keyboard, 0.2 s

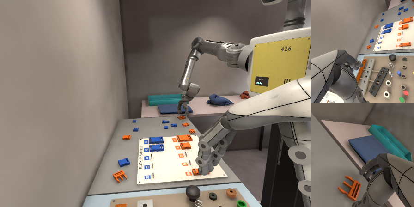R 204 383 1222, 0 100 0, -41 0 91, 70, tips 12 8 134, 26 94 136, 6 94 136, -11 43 71. L 133 158 196, 0 100 0, 74 0 -67, 104, tips 9 10 133, 25 -112 135, 6 -113 135, -11 -113 131. Base. Camera 1224, -1 23 97, 100 4 0

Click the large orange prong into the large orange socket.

R> a1 f9 s1 x8 thumb 1 6 0 index 0 -4 0 middle 0 -5 0
